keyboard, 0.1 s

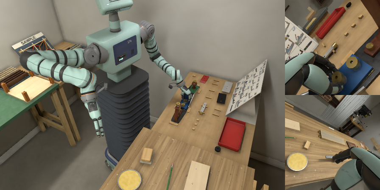R -210 661 615, 1 100 0, 29 0 -96, 81, tips 13 -10 103, 18 89 104, 3 90 105. L 269 1036 1192, 0 100 0, -84 0 54, 17, tips 13 -23 104, 20 -55 105, 5 -51 105. Base. Camera 1081, -3 63 77, 100 5 0

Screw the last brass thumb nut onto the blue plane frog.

L> e11 x15
